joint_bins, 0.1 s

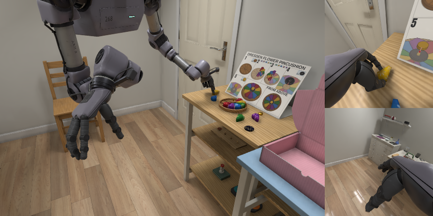R joints -11 -8 130 -51 -93 81, 340 -371 254, 34 -12 -93, -6 -99 10, 96, tips 15 -12 123, 26 105 124, 5 106 125, -16 106 122, -40 102 103. L joints -30 40 87 -3 -62 145, 243 634 29, 37 9 -92, 44 -90 9, 14, tips 14 -25 124, 22 -66 125, 5 -43 65, -12 -41 58, -27 -39 53. Torso joints 741. Base. Camera 706 -634 566, -51 73 -45, 83 56 -1

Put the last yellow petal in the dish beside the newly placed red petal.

128 128 128 128 128 128 255 128 128 128 128 128 128 128 128 128 128 128 128 128 128 128 125 130 137 129 124 126 0 128 128 128 128 128 128 128 128 128 128 128 128 128 128 128 128 128 128 128
